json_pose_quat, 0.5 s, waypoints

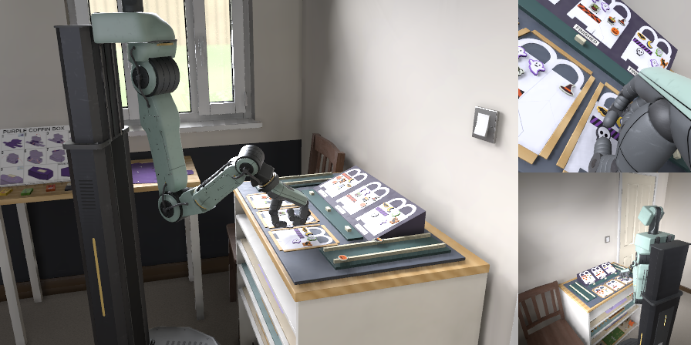R 488 -108 29, 0 2 -100, 95 30 1, 7, tips 22 37 129, 24 73 130, 8 52 83, -13 49 74. Base. Camera 495 -1429 619, -7 95 -30, 100 7 -2
{"arm": {"position": [0.488, -0.108, 0.029], "rotation": [0.004, -0.592, -0.806, -0.008], "gripper": 0.007, "thumb": [0.022, 0.037, 0.129], "index": [0.024, 0.073, 0.130], "middle": [0.008, 0.052, 0.083], "ring": [-0.013, 0.049, 0.074]}, "base": [0.000, 0.000, 0.000]}

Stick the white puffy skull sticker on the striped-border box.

{"arm": {"position": [0.488, -0.121, 0.024], "rotation": [0.001, -0.592, -0.806, -0.003], "gripper": 0.004, "thumb": [0.022, 0.038, 0.128], "index": [0.024, 0.072, 0.130]}}
